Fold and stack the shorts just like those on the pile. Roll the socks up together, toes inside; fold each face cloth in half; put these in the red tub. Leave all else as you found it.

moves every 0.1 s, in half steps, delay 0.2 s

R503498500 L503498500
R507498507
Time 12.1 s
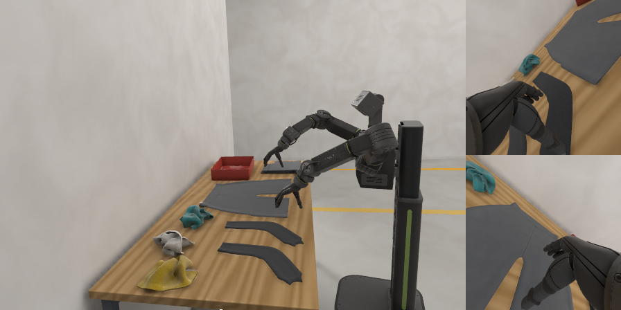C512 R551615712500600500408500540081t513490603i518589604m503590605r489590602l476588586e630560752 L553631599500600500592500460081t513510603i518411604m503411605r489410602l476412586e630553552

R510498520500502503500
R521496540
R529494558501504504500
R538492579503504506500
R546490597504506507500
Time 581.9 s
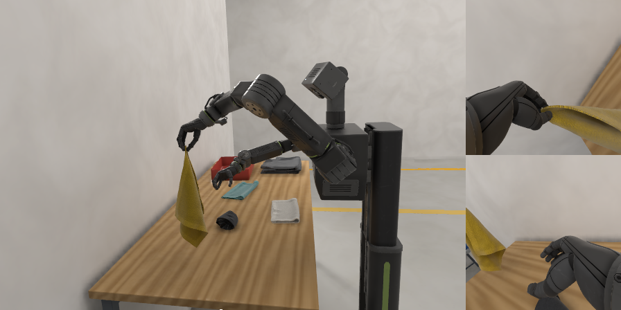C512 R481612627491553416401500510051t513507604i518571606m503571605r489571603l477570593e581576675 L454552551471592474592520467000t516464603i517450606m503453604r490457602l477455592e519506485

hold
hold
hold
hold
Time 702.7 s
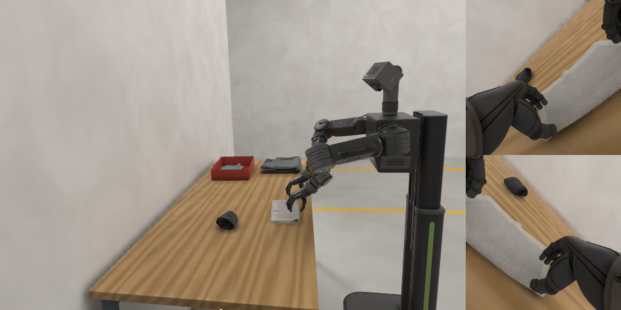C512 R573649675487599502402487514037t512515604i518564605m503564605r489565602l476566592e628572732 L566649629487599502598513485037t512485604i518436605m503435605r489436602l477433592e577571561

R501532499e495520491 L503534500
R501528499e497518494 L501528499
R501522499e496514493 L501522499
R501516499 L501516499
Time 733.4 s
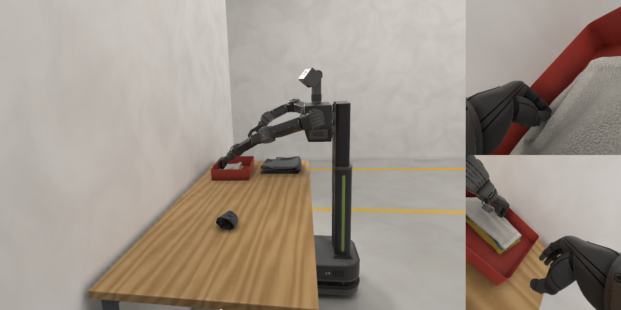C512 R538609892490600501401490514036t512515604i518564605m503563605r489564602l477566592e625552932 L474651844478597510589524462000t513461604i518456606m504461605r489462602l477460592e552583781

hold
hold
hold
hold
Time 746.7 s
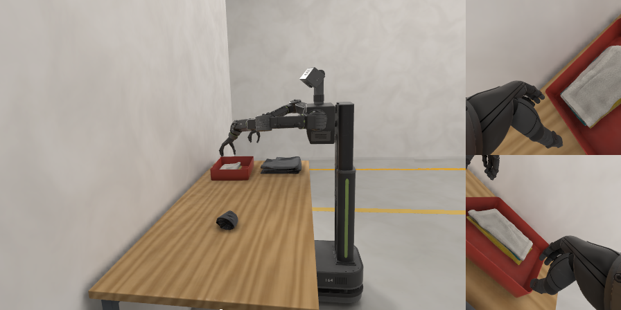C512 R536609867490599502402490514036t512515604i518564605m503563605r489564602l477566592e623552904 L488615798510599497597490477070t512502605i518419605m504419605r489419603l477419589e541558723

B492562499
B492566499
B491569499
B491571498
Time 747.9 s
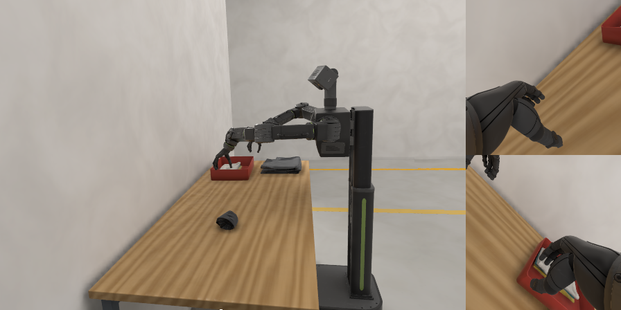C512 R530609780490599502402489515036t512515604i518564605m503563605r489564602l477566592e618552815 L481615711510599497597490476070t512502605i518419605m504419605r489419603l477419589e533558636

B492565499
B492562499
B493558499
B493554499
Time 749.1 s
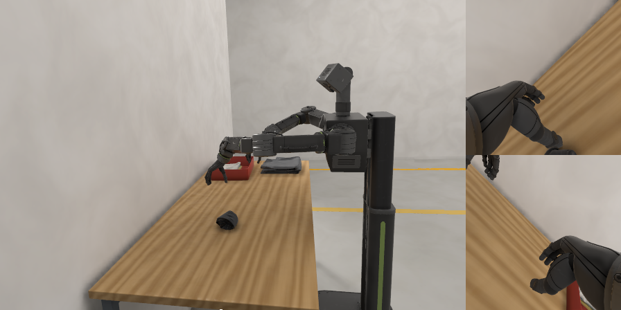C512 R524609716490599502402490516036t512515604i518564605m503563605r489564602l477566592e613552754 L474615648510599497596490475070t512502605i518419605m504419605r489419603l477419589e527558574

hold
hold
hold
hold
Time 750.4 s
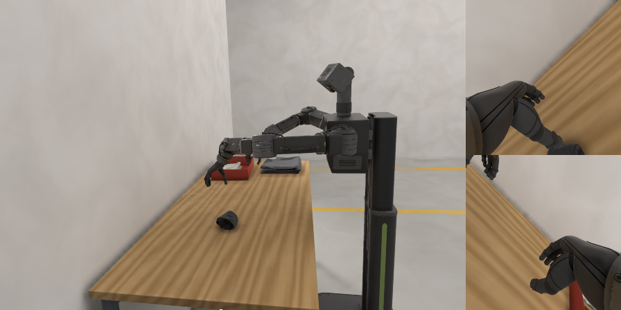C512 R524609713490599502402490516036t512515604i518564605m503563605r489564602l477566592e613552752 L475615644510600497596490475073t512503605i518418605m504418605r489418603l477418589e527558570

L520530451503498506500t500503500i500497500m500497500r500497500l500497499
L522534447501498507500
L523534446501498507500t501502499i500497499m500497500r500497499l500498499
L523536446501498507500m500497500r500497499
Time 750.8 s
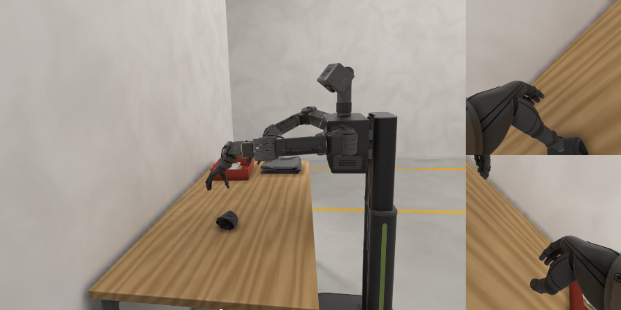C512 R524609713490599502402490516036t512515604i518564605m503563605r489564602l477566592e613552752 L477620638507600498597493476079t512507604i518415605m503415605r489415603l477415587e527560563

L522536447503498506500t500503499i500498499m500497500r500497500l499497498
L519532450503498506500
L519528455503498506500t500501500m500500499r501500500l500499500e510510464
L516522464501498504500t500501500i500499500m500499500r500499500l500497499
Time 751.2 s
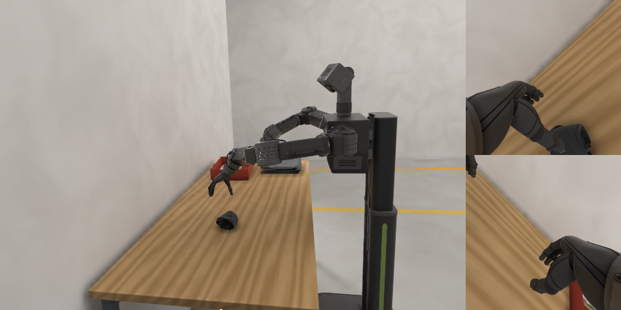C512 R524609713490599502402490516036t512515604i518564605m503563605r489564602l477566592e613552752 L480625630503600499597497477081t513509604i518412604m503412605r489411602l477414587e529563554

L512516472r500499500
hold
L505504490
hold
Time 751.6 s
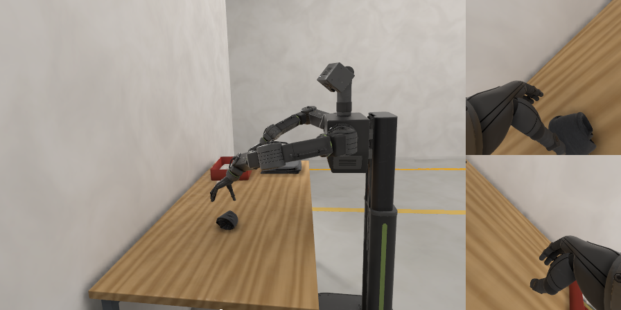C512 R524609713490599502402490516036t512515604i518564605m503563605r489564602l477566592e612552752 L482629625500600500598500478081t513510603i518411604m503411605r489410602l477413586e530564550

hold
hold
L504504499501502501500
L506508497501504504500
L509516498501508504500
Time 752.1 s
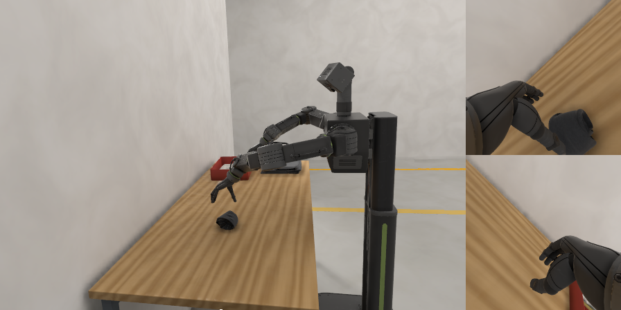C512 R524609713490599502402490516036t512515604i518564605m503563605r489564602l477566592e612552752 L482629624500600500598500478081t513510603i518411604m503411605r489410602l477414587e531564550

L510522496503512506500
L513528496502516509500
L514532495502518509500
L514536498504520510500
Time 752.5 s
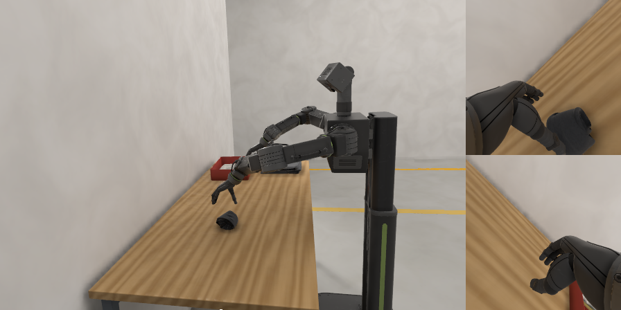C512 R524609713490599502402490516036t512515604i518564605m503563605r489564602l477566592e612552752 L483633624497600501596503473081t513510603i518411604m503411605r489410602l477414587e531566548

L514540498504520510500
L510540496504518510500
L507542496502516509500
L504540499
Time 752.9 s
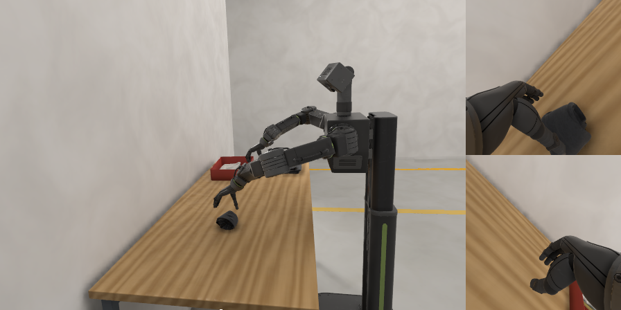C512 R524609713490599502402490516036t512515604i518564605m503563605r489564602l477566592e612552752 L485639624492600503592508463081t513510603i518411604m503411605r489410602l477414587e533570546

L503540500e500520508
L503540500
L503540500
L501540499
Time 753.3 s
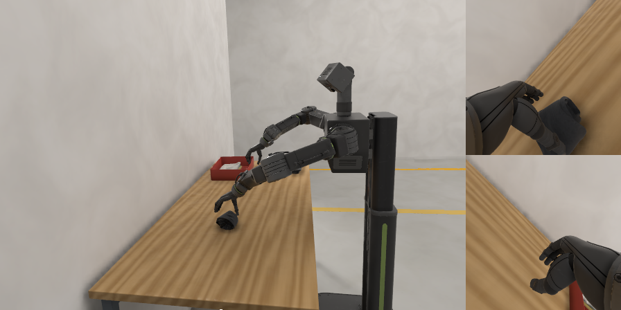C512 R524609713490599502402490516036t512515604i518564605m503563605r489564602l477566592e612552752 L485645624490599504590511459081t513510603i518411604m503411605r489410602l477414587e533573546

L503540500
L501538499
L503532500
L501526499
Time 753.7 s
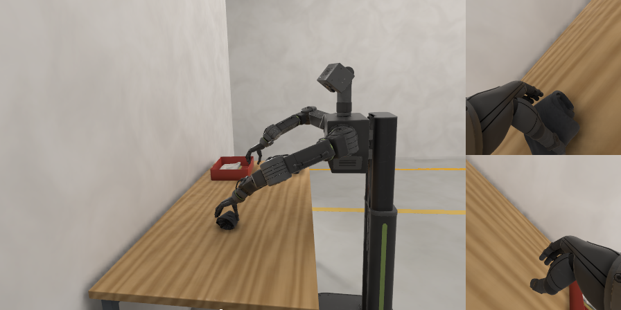C512 R524609713490599502402490516036t512515604i518564605m503563605r489564602l477566592e612552752 L485652624490599504590511459081t513510603i518411604m503411605r489410602l477414587e533577548

L501518499
L501512499
hold
hold
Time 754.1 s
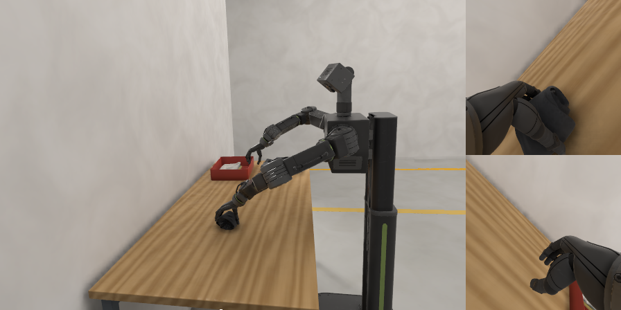C512 R524609713490599502402490516036t512515604i518564605m503563605r489564602l477566592e612552752 L485655624490599504590511459081t513510603i518411604m503411605r489410602l477414587e534580548

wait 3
Lt500498501i500502501m500502500r500503500l499500500
Lt500495501i500505501m500501500r500508500l499504502
Lt500492502i500507502m500502500
Lt500492502m500502500r500505500l500503501
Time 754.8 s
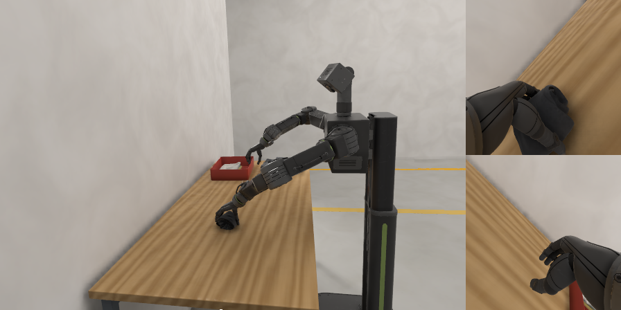C512 R524609713490599502402490516036t512515604i518564605m503563605r489564602l477566592e612552752 L485656624490599504590511459081t513509604i518413605m503412605r489413602l477416588e534580549

Li500502500
Lr500501500
Lt500497500i500499499m500502500r500502500l499499499
Lt500498500
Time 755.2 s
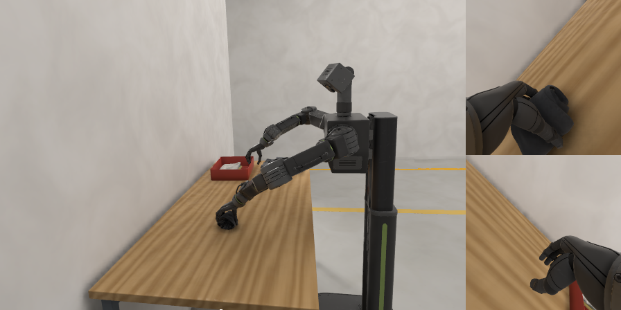C512 R524609713490599502402490516036t512515604i518564605m503563605r489564602l477566592e612552752 L485656624490599504590511459071t513502606i518422607m503414605r489418602l478421590e534580549

Li500499499r500502500
Lt500498501i500499499m500502501r500502500l499498499
Li500498499
Li500497498m500501500
Li500497498
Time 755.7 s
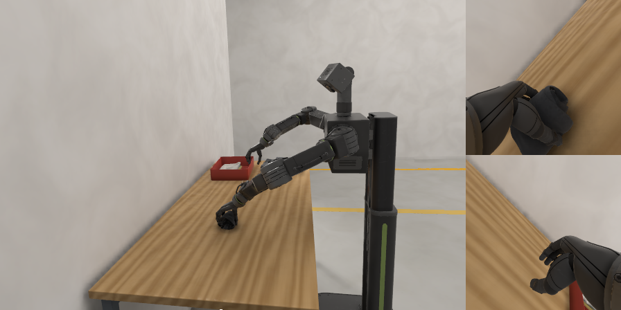C512 R524609713490599502402490516036t512515604i518564605m503563605r489564602l477566592e612552752 L485656624490599504590511459067t513500606i517425608m503416606r489420602l477423591e534580549

Li500497498
Li500497498
Li500497498
Li500497498
Li500497498
Li500497498
Li500497498
Li500497498
Li501497498
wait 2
Lm500501500r500501500
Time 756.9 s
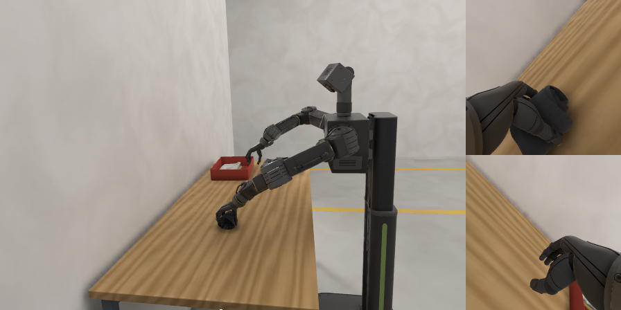C512 R524609713490599502402490516036t512515604i518564605m503563605r489564602l477566592e612552752 L485656624490599504590511459066t513499606i517424607m504416605r489421602l477422591e534580549

Lt500498500l500499500
Li500501500r500502500
Lm500501500
Ll500501500
Lt500498500m500502500r500501500
Li500501500r500501500
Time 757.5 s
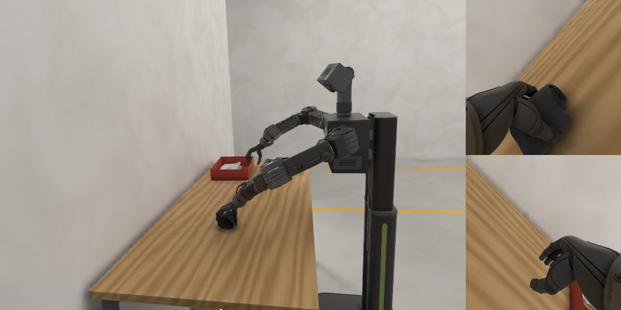C512 R524609713490599502402490516036t512515604i518564605m503563605r489564602l477566592e612552752 L485656624490599504590511459064t513497606i518423606m504418605r489423602l477423591e534580549

hold
Lr500502500
Li500501500m500501500l500501501
Lt500499500
Li500501500
Lt500498500
Li500501500m500501500r500501500
hold
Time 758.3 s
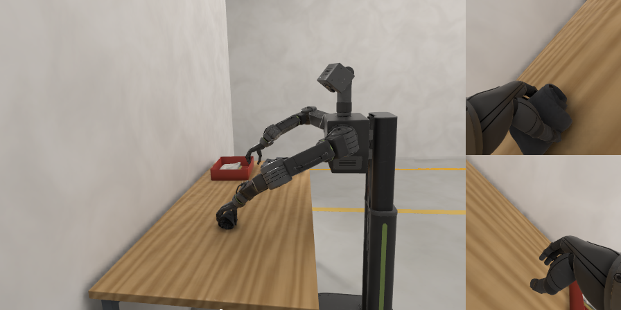C512 R524609713490599502402490516036t512515604i518564605m503563605r489564602l477566592e612552752 L485656624490599504590511459058t513494606i518426606m504421605r489425602l477423591e534580549

Lt500496500i500503500m500502500
Lt500494500i500504500m500502500r500501500l500501500
Lm500502500
Lt500494499i500503500m500503500r500502500l500502500
Lt500495499i500503500m500503500r500503500
Lt500495499i500504500m500503500r500504500l500502500
L501498499t500494499i500506500m500505500r500506500l500505500
L501496499t500492498i500508499m500507499r500507500l500507500
L501494499t500492498i500508499m500508499r500508500l499507500
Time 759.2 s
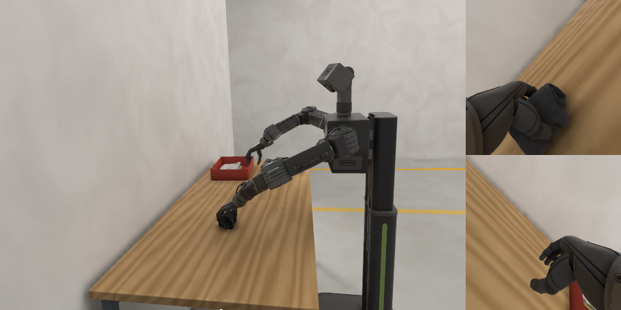C512 R524609713490599502402490516036t512515604i518564605m503563605r489564602l477566592e612552752 L485656624490599504590511459048t513488605i518430606m504424605r489428602l477427591e534580549

L501492499t500492499i500508499m500508500r500508500l499507500
L501490499t500496499m500506500r500507500l500506500
L501490499t500499500r500506500l500506500
L501490499m500503500r500505500l500505500
